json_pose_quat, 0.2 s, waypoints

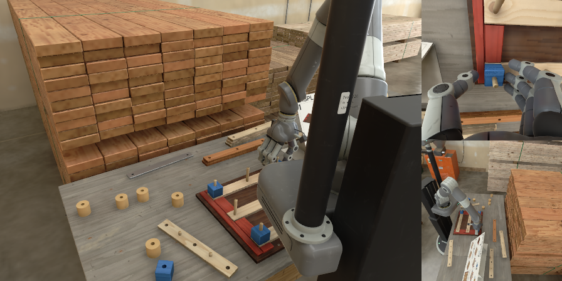R 477 -48 60, -2 8 -100, -30 95 8, 56, tips 0 -40 176, 30 42 177, 0 39 178, -30 41 178. Base. Camera -435 428 701, 85 -20 -48, -23 -97 0
{"arm": {"position": [0.477, -0.048, 0.060], "rotation": [0.005, 0.151, -0.988, -0.039], "gripper": 0.056, "thumb": [0.000, -0.040, 0.176], "index": [0.030, 0.042, 0.177], "middle": [0.000, 0.039, 0.178], "ring": [-0.030, 0.041, 0.178]}, "base": [0.000, 0.000, 0.000]}

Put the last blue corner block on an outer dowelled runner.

{"arm": {"position": [0.477, -0.048, 0.072], "gripper": 0.057, "thumb": [0.000, -0.041, 0.176], "index": [0.030, 0.038, 0.178], "ring": [-0.030, 0.038, 0.178]}}
